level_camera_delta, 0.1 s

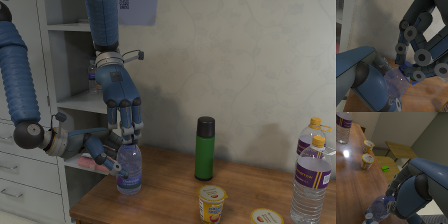R -124 382 868, 1 100 0, 35 -1 -93, 13, tips 25 53 198, 42 94 200, 11 91 199, -18 69 90. L -129 488 870, 79 58 -19, -23 0 -97, 71, tips 27 -26 198, 37 -123 200, 8 -123 200, -22 -116 194. Camera 583, 0 33 94, 100 -1 0

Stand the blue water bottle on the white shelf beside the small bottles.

R500500501500572501487t507532489i497484494m499486493r500500500 L500501500500500499485t499479497i500511498m500509498r500501500
